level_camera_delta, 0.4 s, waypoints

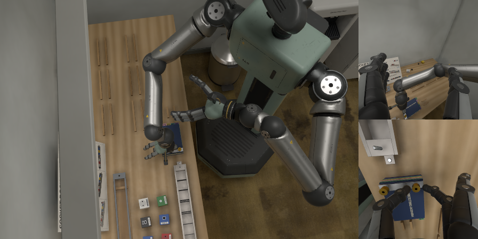R -81 1698 442, -6 100 -1, -99 -6 -15, 25, tips 0 -26 145, 23 89 140, 0 16 147, -23 90 138. L 14 1135 483, -89 24 38, 38 -4 92, 126, tips 0 76 145, 23 -74 147, 0 -74 147, -23 -74 147. Base. Camera 1758, -1 94 33, 100 1 0

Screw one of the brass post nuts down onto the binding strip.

R500491500500500500507t500499500i500508494m500507500r500512491 L500500500500500500500 B500500500
